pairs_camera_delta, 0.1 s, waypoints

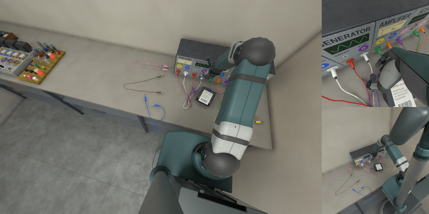R 324 -228 941, -52 16 84, 84 -7 53, 14, tips 17 27 107, 17 68 108, 7 43 74. Base. Camera 1756, 0 -41 -91

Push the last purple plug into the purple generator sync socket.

position x=-4 y=+7 z=+13 rotation rx=+2.6 ry=+0.3 rz=-12.9 grip=+1 thumb thumb_x=+0 thumb_y=-1 thumb_z=+0 index index_x=+0 index_y=+1 index_z=+0 middle middle_x=+0 middle_y=+0 middle_z=+0 | base forward=+0 left=+0 turn_left=+0.1
